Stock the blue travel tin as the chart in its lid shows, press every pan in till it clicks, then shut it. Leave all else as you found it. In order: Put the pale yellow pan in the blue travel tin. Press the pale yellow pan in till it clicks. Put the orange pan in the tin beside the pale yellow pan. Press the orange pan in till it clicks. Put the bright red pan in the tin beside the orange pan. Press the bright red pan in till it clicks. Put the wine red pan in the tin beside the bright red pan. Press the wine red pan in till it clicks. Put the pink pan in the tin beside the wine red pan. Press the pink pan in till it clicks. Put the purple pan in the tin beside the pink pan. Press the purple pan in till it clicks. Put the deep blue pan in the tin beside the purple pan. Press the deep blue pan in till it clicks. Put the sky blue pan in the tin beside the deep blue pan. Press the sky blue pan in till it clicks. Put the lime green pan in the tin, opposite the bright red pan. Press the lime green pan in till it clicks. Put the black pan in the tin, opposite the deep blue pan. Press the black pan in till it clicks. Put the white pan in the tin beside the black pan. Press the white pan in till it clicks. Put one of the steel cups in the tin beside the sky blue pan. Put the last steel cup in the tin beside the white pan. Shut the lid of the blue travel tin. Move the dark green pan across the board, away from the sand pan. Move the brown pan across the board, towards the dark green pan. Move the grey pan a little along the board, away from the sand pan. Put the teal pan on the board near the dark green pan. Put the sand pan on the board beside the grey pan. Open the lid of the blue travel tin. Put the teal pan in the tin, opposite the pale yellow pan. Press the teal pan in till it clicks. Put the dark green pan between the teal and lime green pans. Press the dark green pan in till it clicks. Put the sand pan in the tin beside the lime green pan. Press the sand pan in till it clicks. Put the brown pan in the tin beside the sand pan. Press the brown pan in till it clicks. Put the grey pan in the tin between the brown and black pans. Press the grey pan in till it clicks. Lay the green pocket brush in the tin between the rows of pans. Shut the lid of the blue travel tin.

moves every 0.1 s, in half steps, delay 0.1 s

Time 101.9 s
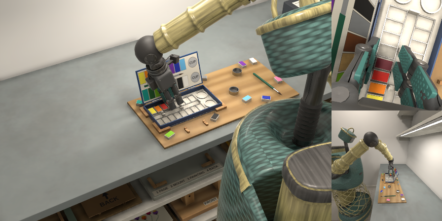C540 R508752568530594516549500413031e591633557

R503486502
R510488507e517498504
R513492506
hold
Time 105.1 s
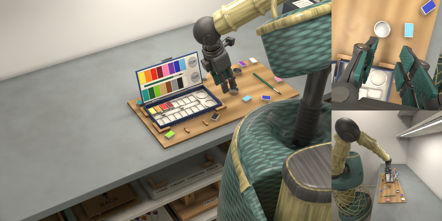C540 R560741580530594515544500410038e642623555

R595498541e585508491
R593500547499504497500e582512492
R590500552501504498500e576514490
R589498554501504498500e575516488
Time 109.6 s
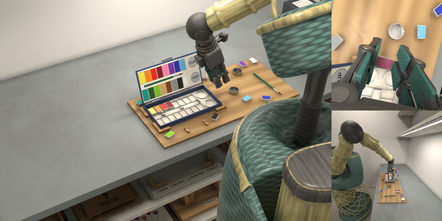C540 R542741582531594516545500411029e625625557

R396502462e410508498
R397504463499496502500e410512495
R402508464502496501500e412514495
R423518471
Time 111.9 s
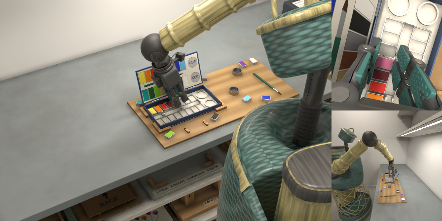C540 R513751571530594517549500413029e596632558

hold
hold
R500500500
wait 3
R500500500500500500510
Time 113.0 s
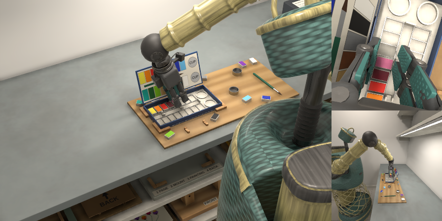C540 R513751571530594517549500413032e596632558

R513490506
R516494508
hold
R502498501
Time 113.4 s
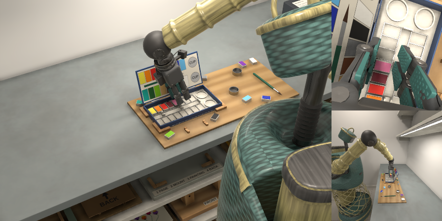C540 R515749572530594517549500413032e599631558

R500500500500500500468
R500500500
hold
hold
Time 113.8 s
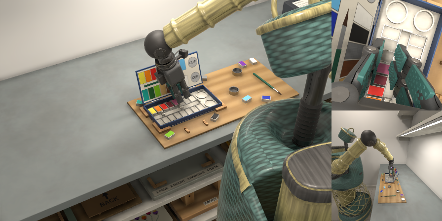C540 R515749572530594517549500413000e599631558

hold
R501510498
R502524501
R502526501
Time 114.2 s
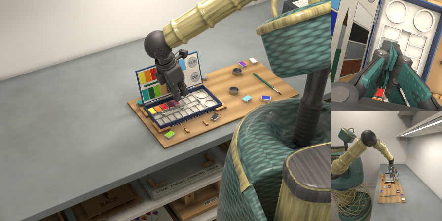C540 R515751572530594517549500413000e598631558

R502524501
Re494514508
R502524501
hold
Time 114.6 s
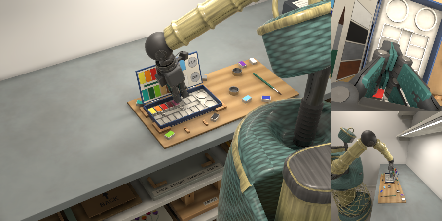C540 R515751572529594516549500413000e599632559

hold
R502508501
R502492501
R502474501
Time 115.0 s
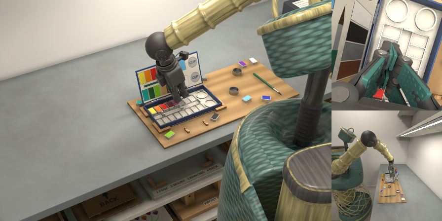C540 R515751572529594516549500413000e599632558

R506460502501500498538e514484493
R522460510
R545470523
R569480534e570486503
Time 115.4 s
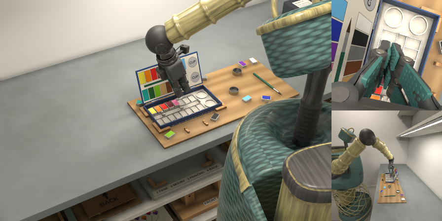C540 R519744574530594517549500413024e605628557

R586486540e584490507
R592496542e588494508
R593498545500498500500e587496507
R590500545e583500505
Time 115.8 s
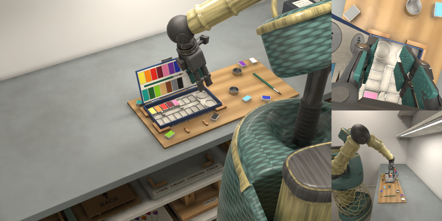C540 R537742583530594517549500413038e624626559

R589498550e581502501
R583500555e575508502
R578500564e569512505
R568500574e558516507
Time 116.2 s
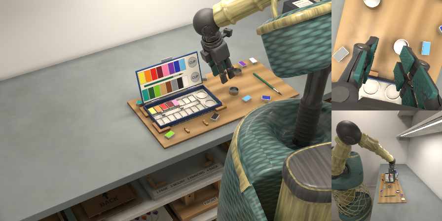C540 R558742596529594517550500413038e642628559

R560500580501498498500e547518509
R551498586e536522512
R543500591e526524515
R539504590e518526517
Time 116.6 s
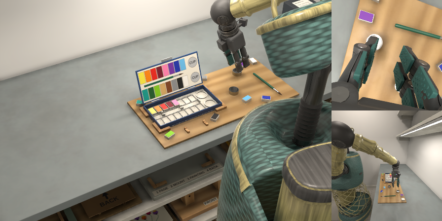C540 R569741612529594517551500414038e650633562

R536510586e514528519
R528518566e508526517
R517524543e502520516
R507518519
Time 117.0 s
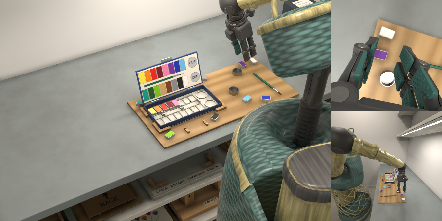C540 R576745629529594517550499414038e653639566

hold
R498498499
hold
hold
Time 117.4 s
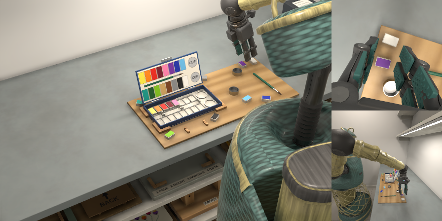C540 R576746630529594517551500414038e652639566

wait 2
R498500499
hold
R498498499
R498498499
hold
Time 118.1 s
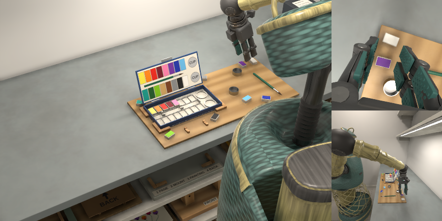C540 R576746630529594517551500414038e652639566

R500508500
R501522498
R501530498
R501528498
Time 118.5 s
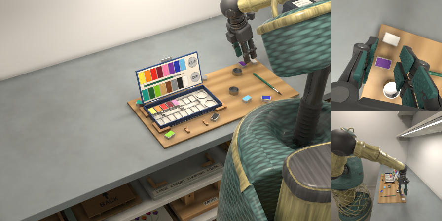C540 R576750630529594517550500414038e651640567

R498520499
R498512499
R500506500
hold
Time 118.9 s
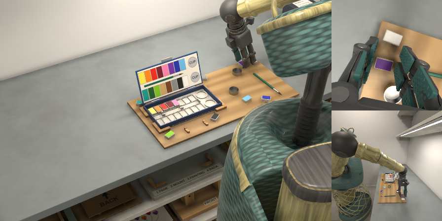C540 R576753630529594517551500414038e651641568

hold
R500498500500500500482
hold
hold
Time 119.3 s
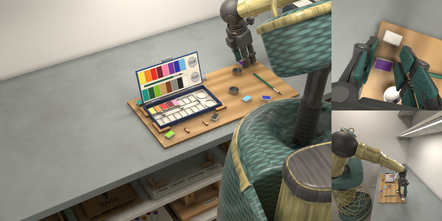C540 R576753630529594517551500414029e651641568

hold
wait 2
R498492499
R498484499e507498497
R498470499e510494492
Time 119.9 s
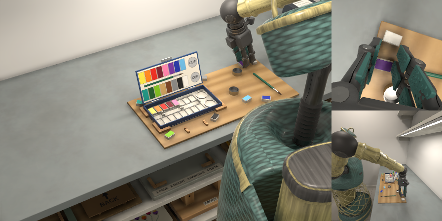C540 R576752630529594517551500414029e651641568

R499458494e509484487
R487456470e502474482
R472462441e494468479
R462476420e485468478
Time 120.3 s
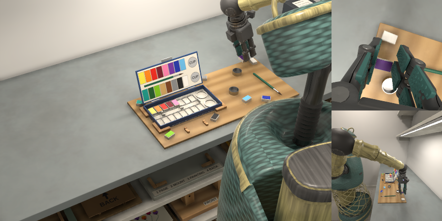C540 R574744625529594518551500414029e652635564

R456490406e477470480
R451498403e471472483
R446500404e463476487
R437500410497502501500e451480491
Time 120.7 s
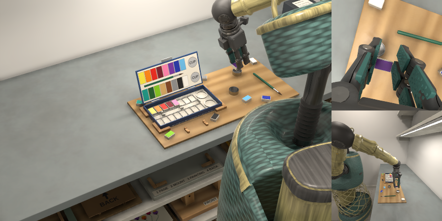C540 R565741605530594518551501414029e645629560

R427500418e438484492
R417502430e426488496
R409502438500502500500e417494498
R404500446e413498498
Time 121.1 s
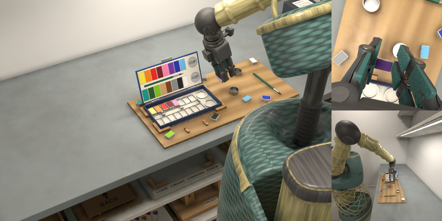C540 R548741589530594517550500413029e630626558

R401502451e411502496
R399504453e411506496
R406510457e414510496
R428520467e429514499
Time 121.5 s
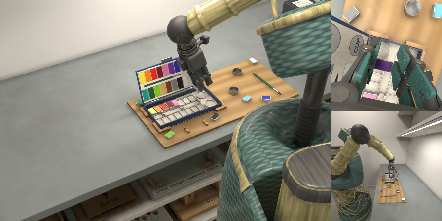C540 R525742577530594517549500413029e610627557

R451526477499500502500
R476518489
hold
R501500498
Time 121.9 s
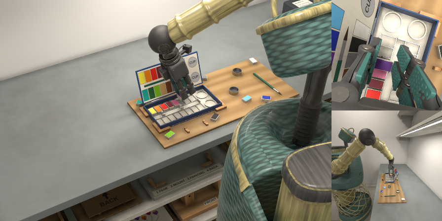C540 R518746574530594517549500413029e603629558

hold
hold
hold
R502500501
hold
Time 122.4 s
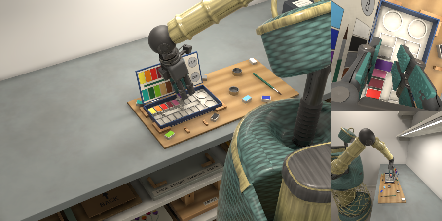C540 R518746574530594517549500413029e603629558

R502500501
hold
hold
hold
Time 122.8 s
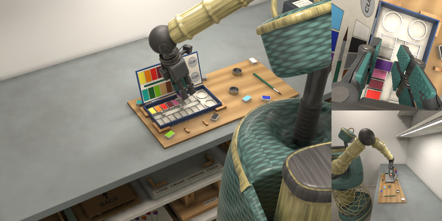C540 R519746574530594517549500413029e603629558

R499510502
R499520502
R497522501
R498518499
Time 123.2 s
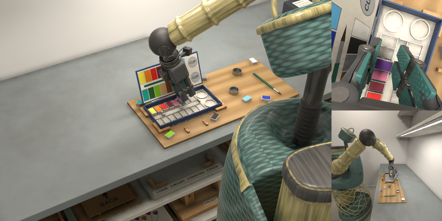C540 R518749574530594516549500413029e602631558

R500512500
R500508500
R500506500
hold
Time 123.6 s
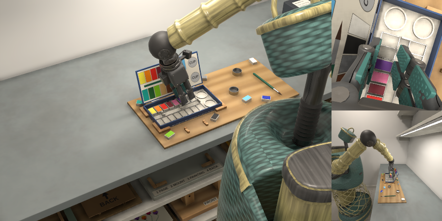C540 R518751574530594517549500413029e601631559

hold
R500502500500500500510
R500502500500500500503
R500498500
R499490502
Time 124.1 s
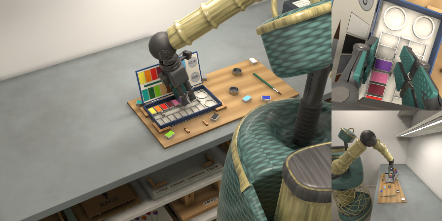C540 R518752574530594517549500413035e601631559

R503486502e509498501
R509488504e515498503
R509494504e511498502
R503498502e504500501
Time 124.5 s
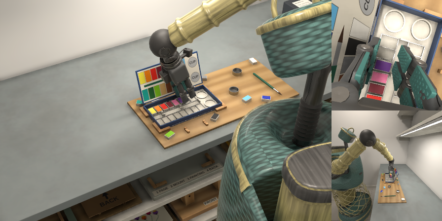C540 R520749575530594517549500413032e603631559

R500500500
R500500500500500500468
hold
hold
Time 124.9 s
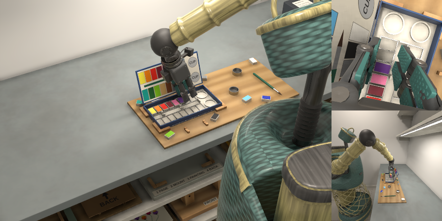C540 R520749575530594517549500413027e603631559

hold
R500502500
R500514500
R502524501
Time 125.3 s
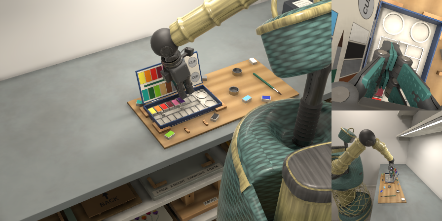C540 R520750575530594517549500413000e603631559

R502524501
R502524501
hold
hold
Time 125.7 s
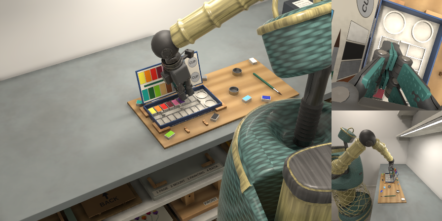C540 R520751575529594517549500413000e603631559

R502508501
R502492501
R503474499e509490494
R507460500501500498538e519484493
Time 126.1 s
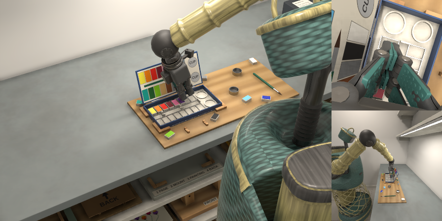C540 R520750575530594516549500413000e604630559

R527460503500494500500e537478491
R550468504500486500500e559476494
R574478504500478500500e582478496
R590488505500470500500e598484497
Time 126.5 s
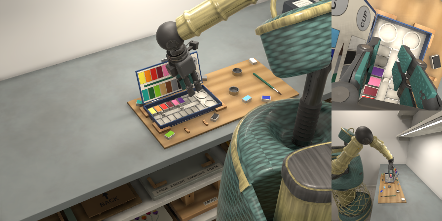C540 R528742576528594519555500417038e616626557

R594496507500466500500e603490496
R590498505500466500500e600496497
R584500503499466497500e599500496
R580500505499466497500e598504493
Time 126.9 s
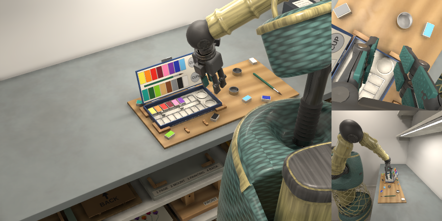C540 R548741577522594526575501433038e639624557

R580498505499466497500e603508489
R583498505500466500500e608512485
R585500506500466500500e613516481
R588500505500466500500e618522477
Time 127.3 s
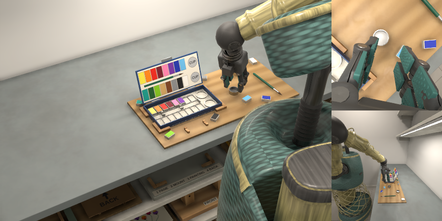C540 R565741578515594531589501455038e663627553

R590504505499468497500e623530473
R590510505499470497500e618538470
R570520503500478500500e589536477
R545524501500488500500e555528489
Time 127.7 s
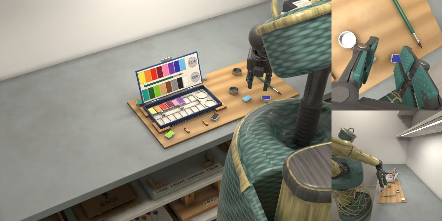C540 R585743579507594533597500478038e688634548

R521516502499494497500
hold
hold
hold
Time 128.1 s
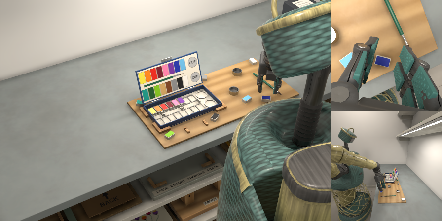C540 R589746580506594533598500482038e690636547

R498514499500500500500
R498528499500498500500
R499532502
R500526500
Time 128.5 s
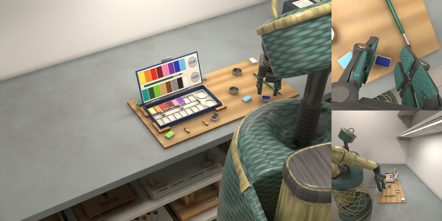C540 R589750580506594533598500482038e689638550

R500516500
R498508499
hold
hold
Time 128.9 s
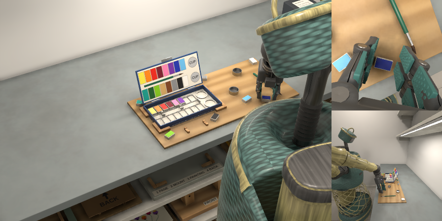C540 R589753580506594533598500482038e688638551

R500500500500500500482
hold
hold
hold
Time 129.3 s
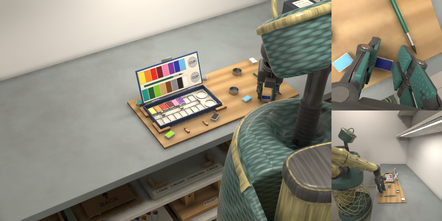C540 R589753580506594533598500482029e688638551

hold
hold
R500492500
R500484500e509500494
R498472499e511496491
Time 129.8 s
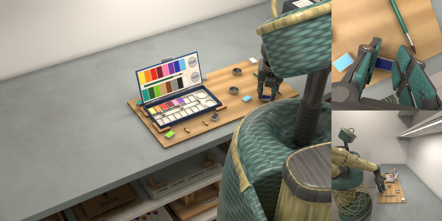C540 R589752580506594533598500483029e689638550

R496462499
R477458499500508500500
R452462497500516500500
R426474496500524500500e409462521
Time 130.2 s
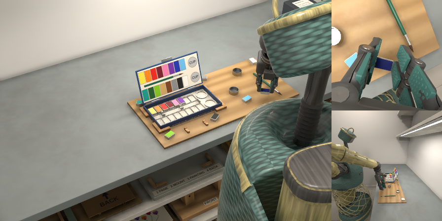C540 R584743579508594533597500477029e684633549

R411486496500530500500e386466530
R410496495500532500500e379472528
R414500496502534501500e385478522
R420498495502534501500e391484519
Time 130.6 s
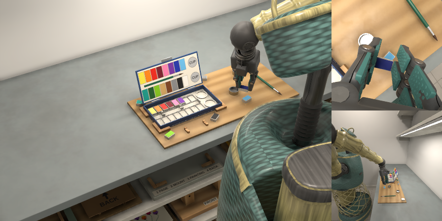C540 R565741579516594530589500454029e658626554

R421500496500534500500e398488516
R421500496499534502500e400492510
R421502496502534501500e404496508
R418500496502534501500e405502506
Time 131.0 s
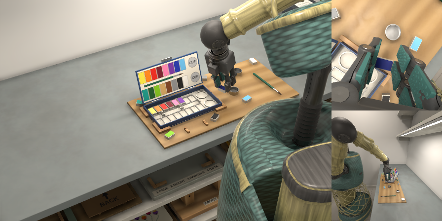C540 R548741578524594525574500433029e636624557

R414502496500534500500e403506505
R412504495500532500500e401510504
R412510495501530503500e407514503
R430520497501522503500e426518504
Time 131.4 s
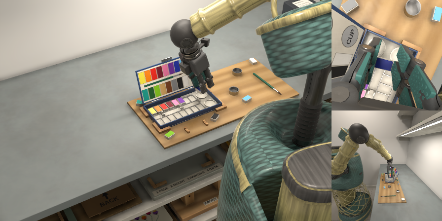C540 R529743577529594518555500416029e614627558

R456526497502514501500e448518506
R479518498e475512505
Re494502501
R501500498499500502500
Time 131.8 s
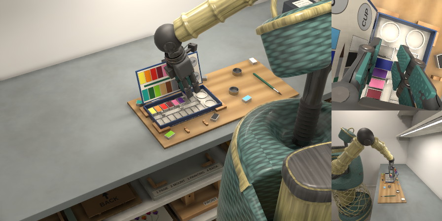C540 R523746576530594517549500413029e607629559

hold
R500502500
R500510500
R499520502
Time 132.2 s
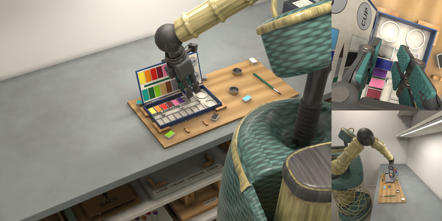C540 R523748576529594517549500413029e607630559

R499522502
R500518500
R501514498
R500510500
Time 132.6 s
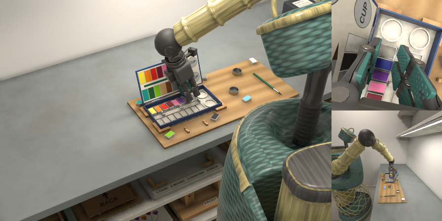C540 R523752577529594517549500413029e605631560

R500506500
hold
hold
R500500500
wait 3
R500500500500500500510
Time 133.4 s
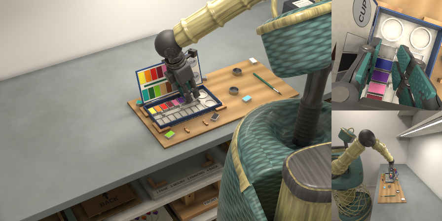C540 R523752577529594517549500413029e605631560

R500500500500500500503
R500498500
R500492500
R503488502
